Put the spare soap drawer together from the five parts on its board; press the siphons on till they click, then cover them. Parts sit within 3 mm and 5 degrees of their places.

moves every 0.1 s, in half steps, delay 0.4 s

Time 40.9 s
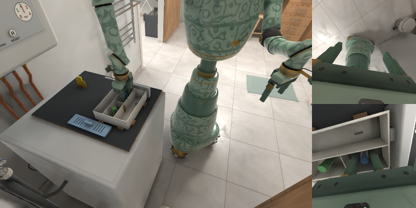C546 R461645402499600500535500594032e456521425 L632633389500600501410500456110e645595457

R405460541499438518500e503460546
R387480551500432520500
R381494553499432521500
R388500548499438521500
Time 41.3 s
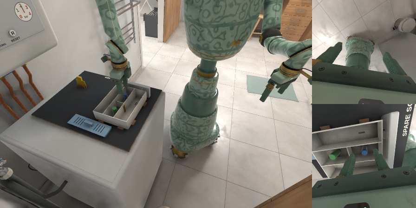C546 R457633404494600500520501598048e456510435 L632633389500600501410500456110e645594457

R398500542496442518500
R400502541491440517500
R403500541487438516500
R431500532490454510500
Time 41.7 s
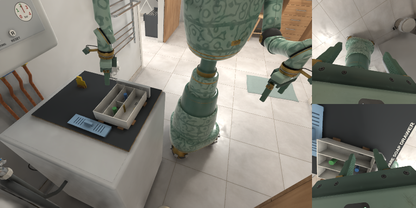C546 R434629415482598493472501596048e456507440 L632633389500600501410500456110e645594457

R461500518495474507500
R478498505495484504500e497518538
R479498506495484504500e500522564
R476498511495484504500e502528570
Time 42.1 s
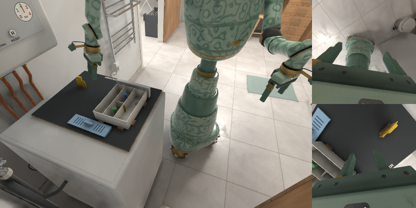C546 R413629424477595478434501575048e455512445 L632633389500600501410500456110e645594457

R476500514497484505500e504530563
R474502513497484505500e504530548
R476502511498484504500e503530533
R466502514497476505500e504544535
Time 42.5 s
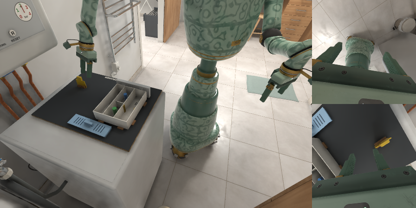C546 R408629425478593472424502565048e455516455 L632634389500600501410500456110e645595457

R450506521492466509500e509570544
R453512522492466509500e509580534
R472516517495476507500
R488512507498488504500
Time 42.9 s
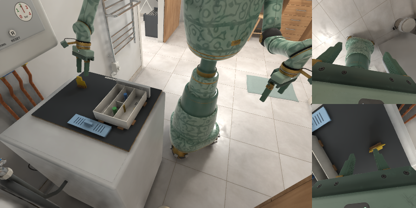C546 R401630428479592466415501553048e456524464 L632634389500600501410500456110e645595457

hold
R500500500500498500500
hold
hold
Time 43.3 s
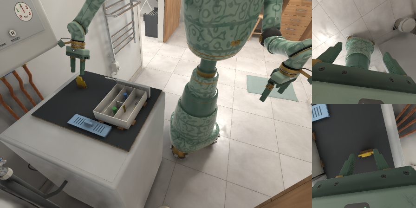C546 R394632432482589458407499537048e458537469 L631633389500600501410500456110e645595457

R499500498
R499510498
R498520497
R500528497
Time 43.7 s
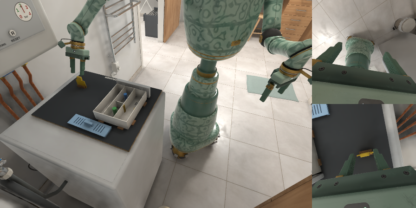C546 R394633432483589458407499536048e458537468 L632633389500600501410500456110e645595457

R502530499
R501522502
R498512501
hold
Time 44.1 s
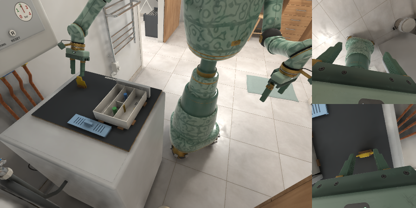C546 R394636431483589458407499536048e458542467 L632633389500600501410500456110e645595457

R500500500
hold
R501498502500500500460
R501500502500500500460
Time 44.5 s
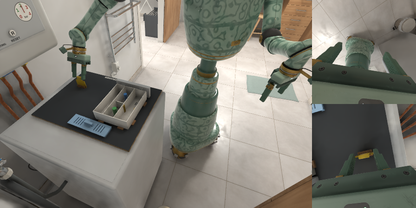C546 R394640431483589458407499536048e459546467 L632633389500600501410500456110e645595457

R500500500500500500463
hold
hold
hold
